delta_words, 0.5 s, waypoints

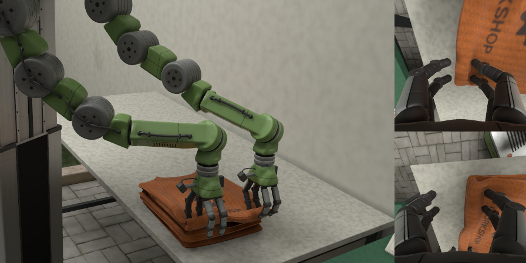R 76 685 1152, 4 100 -6, -51 7 86, 91, tips 18 -53 147, 18 53 146, -18 53 146, -18 -53 147. L 244 685 1252, 4 100 -6, -51 7 86, 37, tips 19 28 145, 18 -25 145, -18 -25 145, -18 29 146. Base. Camera 775, 3 34 94, 100 -8 0

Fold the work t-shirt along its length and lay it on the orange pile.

R right 9 up 20 near 16 tipnear 1 tipright 1 close 1t500500500i500500501m500500500r500500500 L right 11 up 21 near 16 tipnear 2 tipright 1 close 4t500496500i500501501m500500502r500499501
